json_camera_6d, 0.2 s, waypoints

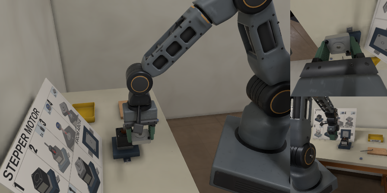R -15 117 732, 1 88 47, -99 9 -15, 57. Base. Camera 560, -1 -88 -47
{"arm": {"position": [-0.015, 0.117, 0.732], "rotation": [0.171, 0.464, -0.869, -0.985, 0.089, -0.146], "gripper": 0.057}, "base": [0.000, 0.000, 0.000]}

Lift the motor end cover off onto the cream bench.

{"arm": {"position": [-0.003, 0.165, 0.740], "rotation": [0.171, 0.460, -0.871, -0.985, 0.090, -0.146], "gripper": 0.047}, "base": [0.000, 0.000, 0.000]}
